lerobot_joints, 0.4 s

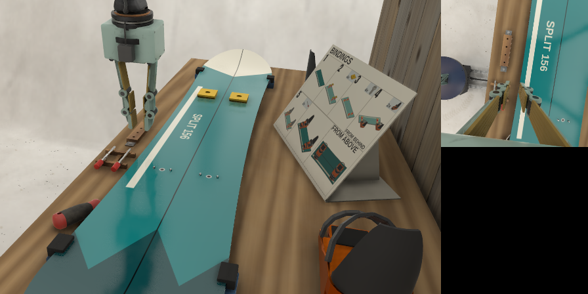R joints 84 35 101 7 43 -89, 134 -772 71, 9 -1 -100, -1 -100 1, 28. Torso joints 20. Base. Camera -760 -1088 483, 88 11 -46, 15 -99 7
{"j1.pos": 84.4, "j2.pos": 35.4, "j3.pos": 100.8, "j4.pos": 7.3, "j5.pos": 42.8, "j6.pos": -89.0, "grip.pos": 16, "t1.pos": 19.9, "forward.pos": 0.0, "left.pos": 0.0, "turn_left.pos": 0.0}

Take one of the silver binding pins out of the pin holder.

{"j1.pos": 92.4, "j2.pos": 34.0, "j3.pos": 104.3, "j4.pos": 9.3, "j5.pos": 42.3, "j6.pos": -98.6, "grip.pos": 16, "t1.pos": 19.9, "forward.pos": 0.0, "left.pos": 0.0, "turn_left.pos": 0.0}
